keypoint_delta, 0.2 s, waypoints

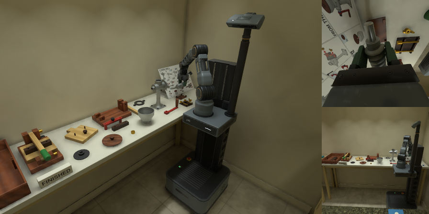R 218 611 1731, 0 100 2, 73 2 -68, 46. Base. Camera 745, 1 44 90, 100 -2 0

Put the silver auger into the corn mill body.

R478462481503499496488501508 B500500500
